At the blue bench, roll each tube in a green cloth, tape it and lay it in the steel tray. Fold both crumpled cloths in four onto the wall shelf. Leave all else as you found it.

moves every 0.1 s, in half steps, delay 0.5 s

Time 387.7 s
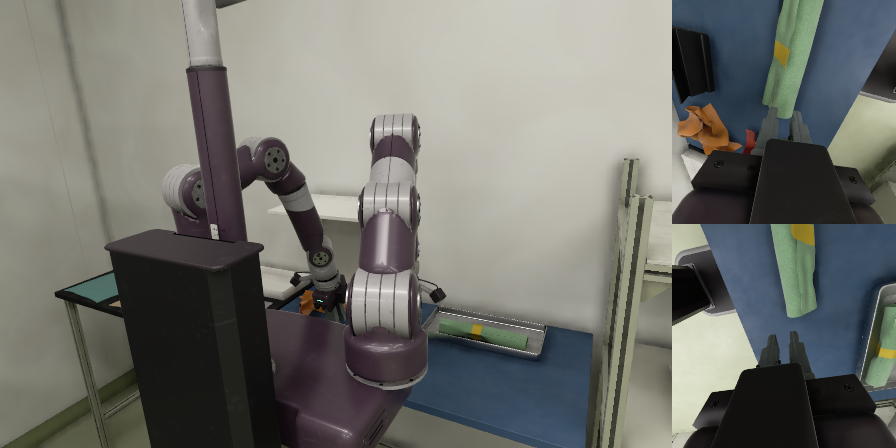C516 R535645484501600502550498586018e528522459 L492647515514596524452528417020e459531478

R500498497
hold
hold
hold
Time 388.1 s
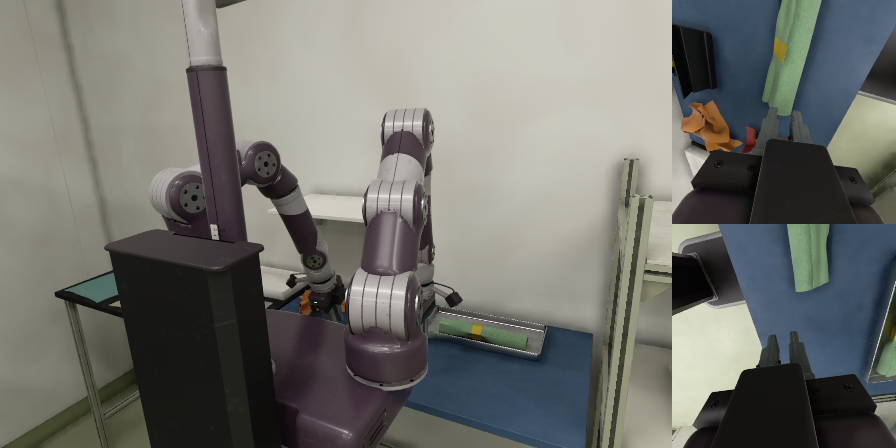C516 R540645477500600500550500587018e532521456 L491647514516595527452531418021e456532475

hold
L512496494
L527496489
L541496484
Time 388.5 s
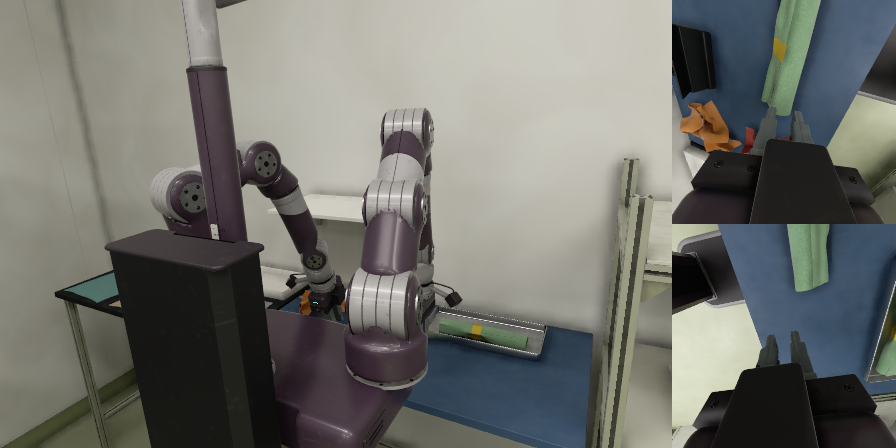C516 R540645476501600500550500587021e532521456 L491647514516595526452531418023e456532475

L548498482
L552498480500500500500
L549500480
L542506483
L536510488
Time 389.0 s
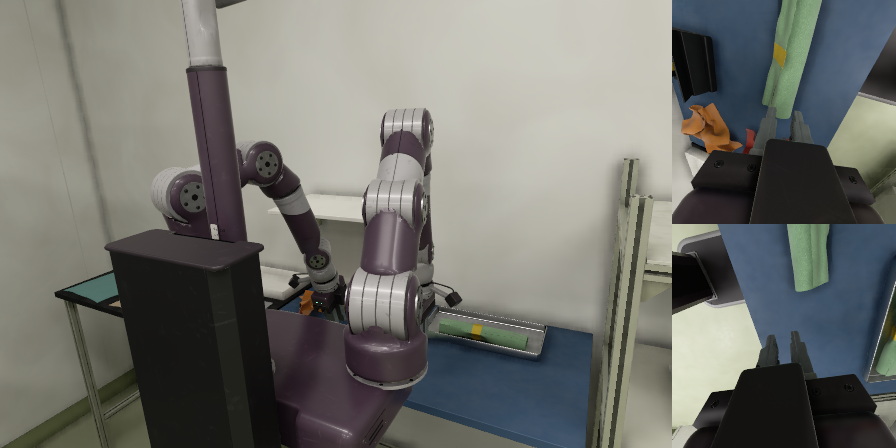C516 R540645477501600500550500587021e532521456 L494647513516595526452531418023e458532474

L522516495
L510518500501500498497
L502520504
L501520506500500500500
